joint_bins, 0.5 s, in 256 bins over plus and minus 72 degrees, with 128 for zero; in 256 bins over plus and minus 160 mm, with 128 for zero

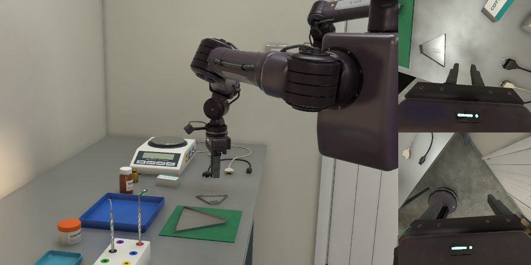R joints -34 139 22 79 -76 42 108, 517 -441 290, 0 0 -100, 0 -100 0, 110. L joints 95 -1 -117 58 -69 19 29, 572 5 61, 0 0 -100, 85 -53 0, 28. Torso joints 763. Camera -460 961 513, 74 -64 -22, -65 -76 1

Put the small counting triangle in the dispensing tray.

128 128 128 128 128 128 128 255 128 149 129 159 132 114 130 66 128
